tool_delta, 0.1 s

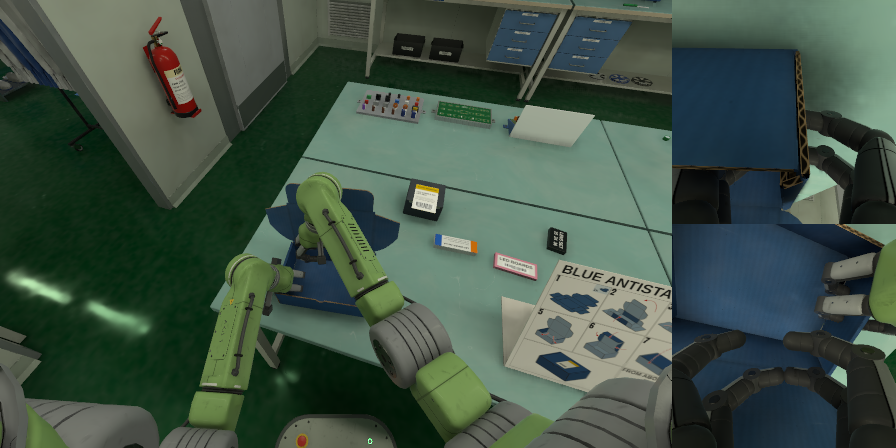R -50 664 421, -7 99 8, -99 -6 -15, 32, tips 19 -41 137, 18 7 131, -18 7 131, -18 -7 131. L -137 759 397, 17 89 43, -97 8 21, 5, tips 17 14 131, 18 -7 125, -18 -6 125, -18 15 129. Base. Head 0 52. Camera 1608, 0 78 62, 100 0 0

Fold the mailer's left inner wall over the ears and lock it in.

R484539517496501498497t500501510i500488494m500488494r500512494 L501500501495500500495t501481485i500515489m500522483r500476483 B500500500 E501500
